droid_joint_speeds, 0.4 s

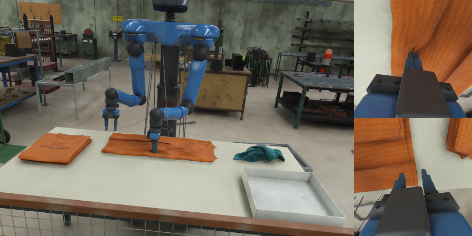R joints 23 -16 131 2 -110 -27, 325 -310 75, 10 0 -99, 8 -100 1, 44. L joints -31 13 90 -1 -101 -59, 459 -9 18, 3 0 -100, -100 0 -3, 4. Torso joints 690. Base. Camera 1822 178 736, -94 -5 -35, -7 100 6

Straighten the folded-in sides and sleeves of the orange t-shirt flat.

[0.00, 0.00, 0.00, 0.00, 0.00, 0.00, 0.53, -0.01, -0.01, 0.07, 0.00, -0.06, 0.01, 0.94, 0.000, 0.000, 0.000, 0.000]
